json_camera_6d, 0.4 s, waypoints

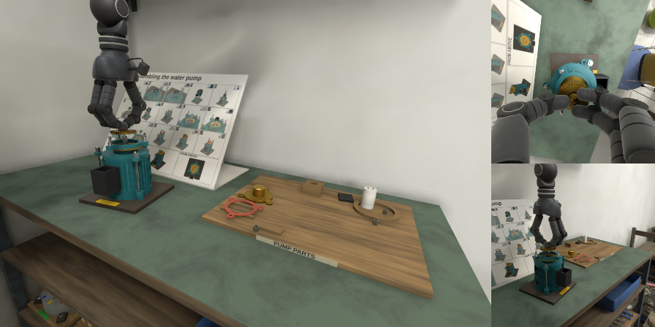R -311 -92 623, -4 95 31, -32 28 -91, 6, tips 0 -16 159, 15 15 161, -15 8 160. Base. Camera 303, 4 -95 -30
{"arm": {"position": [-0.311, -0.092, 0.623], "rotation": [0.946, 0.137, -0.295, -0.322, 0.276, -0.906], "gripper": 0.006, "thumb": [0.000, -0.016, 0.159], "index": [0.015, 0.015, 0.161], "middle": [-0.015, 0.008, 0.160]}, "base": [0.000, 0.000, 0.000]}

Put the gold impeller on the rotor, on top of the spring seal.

{"arm": {"position": [-0.310, -0.089, 0.624], "rotation": [0.946, 0.137, -0.295, -0.322, 0.276, -0.906], "gripper": 0.000, "thumb": [0.000, -0.011, 0.156], "index": [0.015, 0.007, 0.157], "middle": [-0.015, 0.007, 0.159]}, "base": [0.000, 0.000, 0.000]}
